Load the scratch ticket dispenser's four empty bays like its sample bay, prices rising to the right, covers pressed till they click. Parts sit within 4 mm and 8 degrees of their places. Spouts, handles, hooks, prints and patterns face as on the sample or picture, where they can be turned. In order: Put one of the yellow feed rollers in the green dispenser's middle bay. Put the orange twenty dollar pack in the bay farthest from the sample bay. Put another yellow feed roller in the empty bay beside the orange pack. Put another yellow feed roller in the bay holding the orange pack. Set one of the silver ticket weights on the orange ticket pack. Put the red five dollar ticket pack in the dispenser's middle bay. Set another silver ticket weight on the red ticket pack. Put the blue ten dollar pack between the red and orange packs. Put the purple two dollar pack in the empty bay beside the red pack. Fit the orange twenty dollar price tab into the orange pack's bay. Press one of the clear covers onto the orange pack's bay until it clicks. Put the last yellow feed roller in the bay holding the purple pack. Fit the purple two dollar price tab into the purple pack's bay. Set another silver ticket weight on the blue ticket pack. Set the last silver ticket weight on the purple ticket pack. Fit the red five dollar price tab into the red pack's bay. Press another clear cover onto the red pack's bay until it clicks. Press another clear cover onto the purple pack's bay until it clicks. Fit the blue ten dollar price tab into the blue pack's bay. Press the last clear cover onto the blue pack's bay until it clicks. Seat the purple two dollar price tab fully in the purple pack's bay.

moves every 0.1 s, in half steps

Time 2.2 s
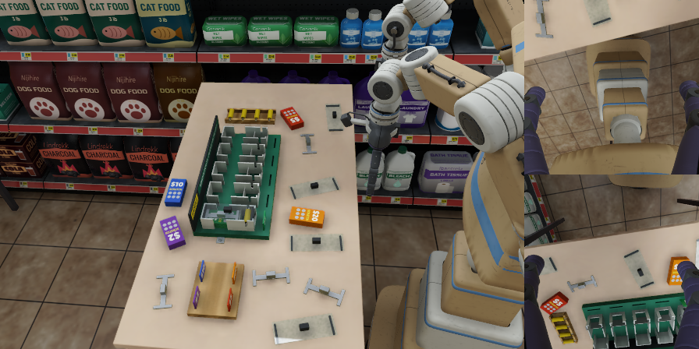C546 R569691495500600500471500404126t500426646i500574647e617611523 L552687433500600500529500596126t500575646i500426647e578605378

R502498498 L502498498
L502498492500490500500
L499498486500474500500
R502496496 L497498478500448500500
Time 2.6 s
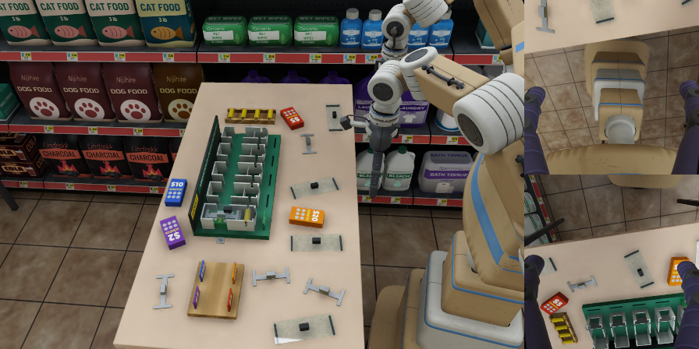C546 R569691495500600500471500404126t500426646i500574647e617611523 L551687432500600500521500598126t500575646i500426647e577605377

L494498472500424500500
L494498470500410500500
L494498472500406500500
L495498474500404500500
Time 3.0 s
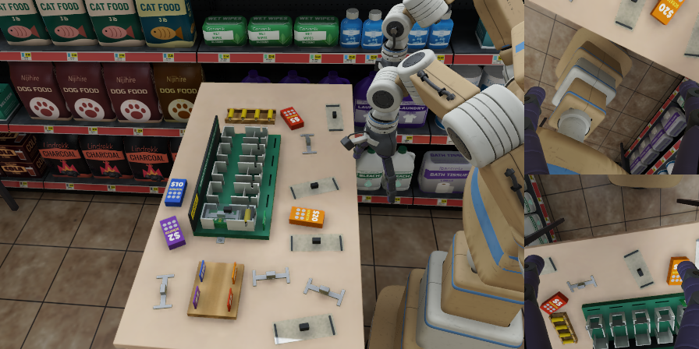C546 R569690495500600500471500404126t500426646i500574647e617611523 L550687427500600500463500593126t500575646i500426647e572606372

L497498476500404500500
L497498478498406500500
L497498478498406500500
L497498478500404500500e483508487
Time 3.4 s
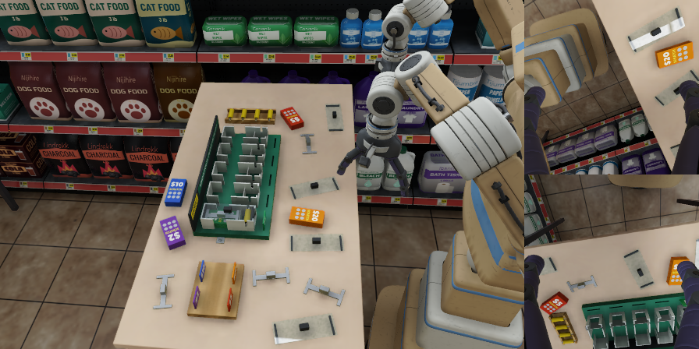C546 R569690495500600500471500404126t500426646i500574647e617611523 L548687422500600500409500541126t500575646i500426647e568608369

L497498478500404500500
L497498478500404500500
L497498478500406500500e489508489
L497498478500406500500e495502488
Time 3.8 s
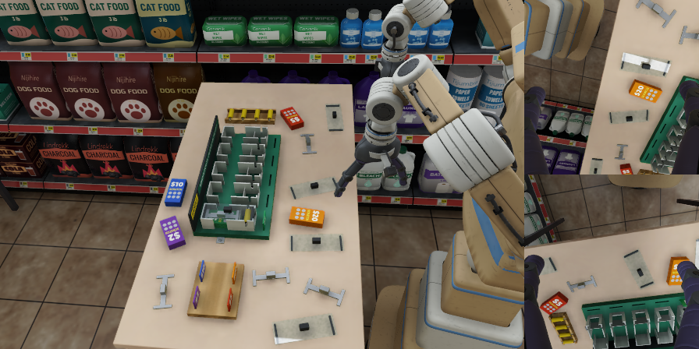C546 R569691495500600500471500404126t500426646i500574647e617611523 L547687418500600500404500474126t500575646i500426647e564610365

L497498478498404500500e499498488
L497498478500404500500e497498486
L495498476500402500500e495502482
L495498474500408500500e497500482
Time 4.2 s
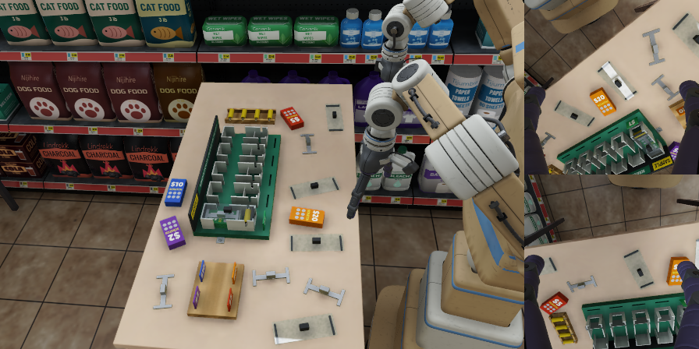C546 R569691495500600500471500404126t500426646i500574647e617611523 L546687414500600500442500418126t500575646i500426647e564609361

L494498472500410500500e495502480
L497498474500426500500
L497498478500446500500
L499498486500468500500e502500494
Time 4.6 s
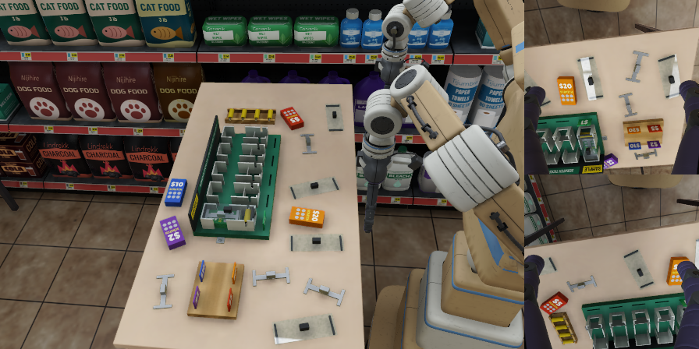C546 R569690495500600500471500404126t500426646i500574647e617611523 L545687409500600500486500401126t500575646i500426647e563610356

hold
hold
hold
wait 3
L504496498
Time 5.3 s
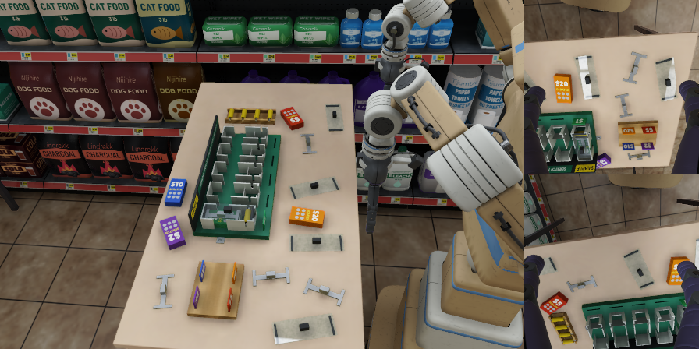C546 R569690495500600500471500404126t500426646i500574647e617611522 L545687409500600500489500401126t500575646i500426647e564610356

hold
L504496498
hold
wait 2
R502488498e488504507 L502488498e486502503
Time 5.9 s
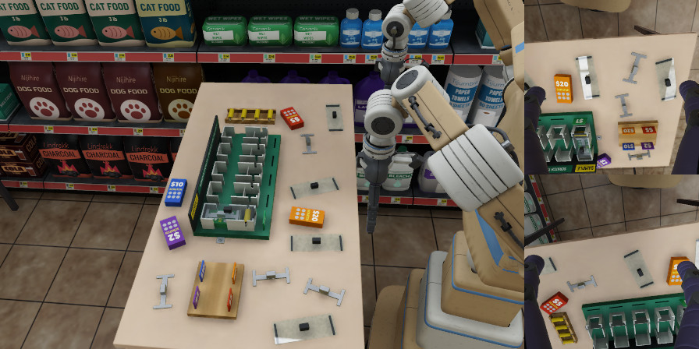C546 R569690495500600500471500404126t500426646i500574647e617611522 L545687409500600500489500401126t500575646i500426647e564609356

R502474498e479500515 L504474498e476498503
R502460500e477490517 L502460498e472488506
R504448500e479482513 L502450498e478478507
R504442498e482474505 L504444498e486470509
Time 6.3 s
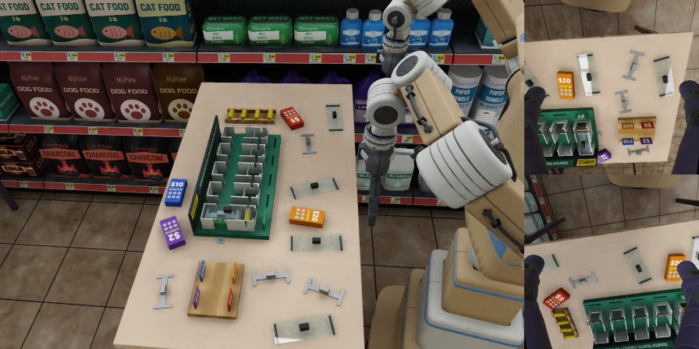C546 R569685495500600500471500404126t500426646i500574647e614609526 L545681409500600500489500401126t500575646i500426647e559607356

R504446498e488468501 L504446498e492464508
R502454498e492462498 L502454498e496462506
R502454498e494460496 L502454498e498458506
R502456498e496458496 L502456498e498458506
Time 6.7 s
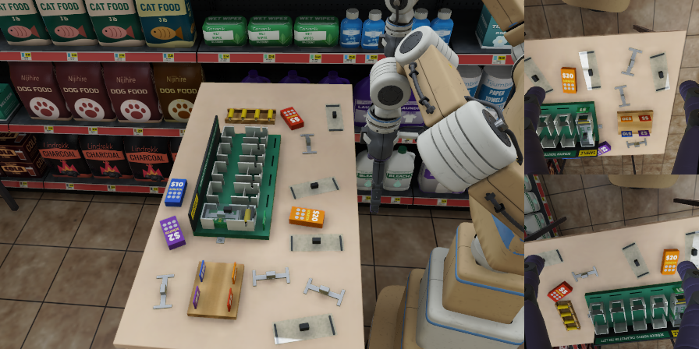C546 R569674495500600500471500404126t500426646i500574647e613601526 L545671409500600500489500401126t500575646i500426647e559599356

R502454498e498456496 L504454500e500458504
R502456498e496458498 L504458498e498458504
R504458498e496460498 L504458498e498460504
R504464498e496462500 L502464498e496462504
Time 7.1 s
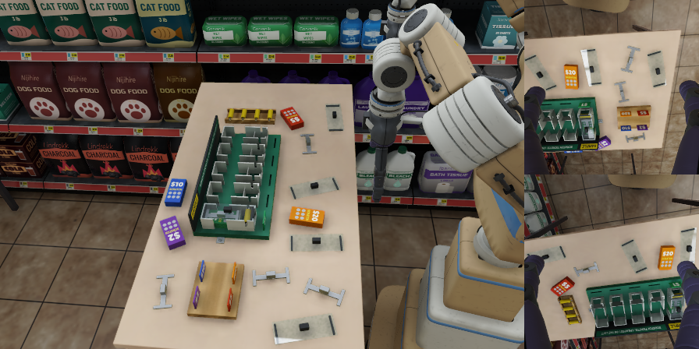C546 R569664495500600500471500404126t500426646i500574647e612592526 L545661409500600500489500401126t500575646i500426647e559590356

R502474500e494470502 L502474498e494470502
L502490498
hold
hold
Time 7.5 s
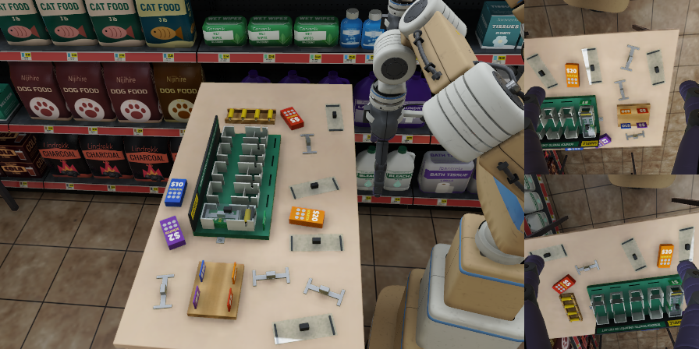C546 R569662495500600500471500404126t500426646i500574647e612589527 L545658409500600500488500401126t500575646i500426647e558586356

hold
hold
B501499501
B505497504
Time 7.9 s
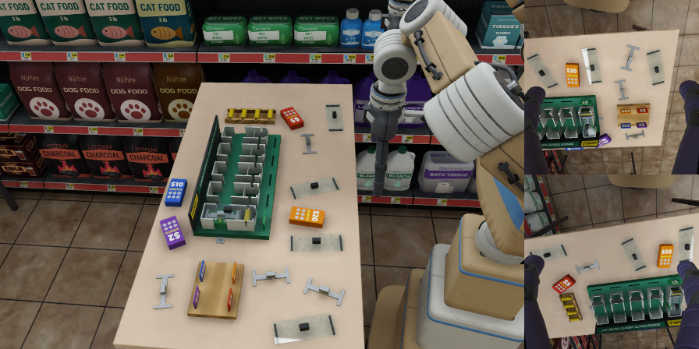C546 R568661495500600500472500404126t500426646i500574647e612589527 L545658409500600500489500401126t500575646i500426647e558586356

B512494510
R500498500 B519490516
B525487522
B531484526
